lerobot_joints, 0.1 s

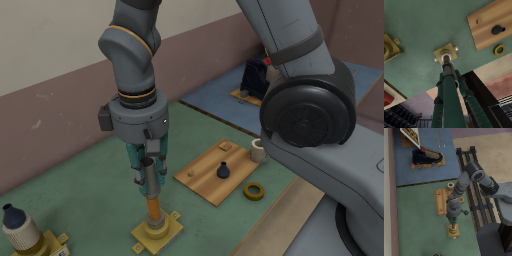R joints 10 -29 23 135 -7 24 -2, 470 59 183, 2 0 -100, 27 -96 0, 32. Torso joints 873. Camera 110 302 620, 56 -59 -58, -74 -68 -2
{"j1.pos": 9.8, "j2.pos": -28.7, "j3.pos": 22.8, "j4.pos": 135.2, "j5.pos": -6.8, "j6.pos": 24.2, "j7.pos": -2.3, "grip.pos": 25, "t1.pos": 872.8}

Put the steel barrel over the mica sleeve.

{"j1.pos": 9.7, "j2.pos": -28.9, "j3.pos": 24.0, "j4.pos": 136.2, "j5.pos": -6.0, "j6.pos": 21.6, "j7.pos": -1.4, "grip.pos": 18, "t1.pos": 872.9}
